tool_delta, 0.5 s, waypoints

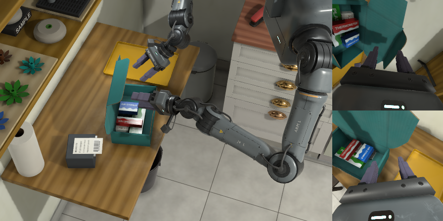R -85 1504 1355, -72 64 -25, -45 -16 88, 57. L -81 1405 1132, -88 29 38, -37 -91 -17, 51. Base. Camera 1620, 1 79 61, 100 -1 0

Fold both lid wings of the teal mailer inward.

R499533475508499505500 L574487492526509445500 B500500500
